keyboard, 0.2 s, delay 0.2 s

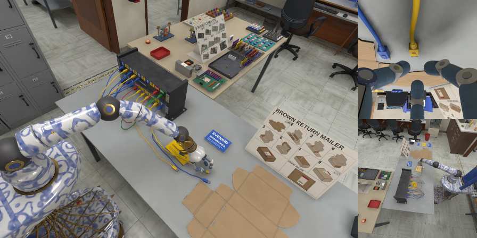R 219 893 435, 60 76 -24, 68 -33 66, 22, tips 0 -20 147, 17 9 146, -16 9 146. Base. Camera 944, 6 77 64, 100 -8 0

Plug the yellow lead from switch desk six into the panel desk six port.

> d2 f13 s3 q1 x1
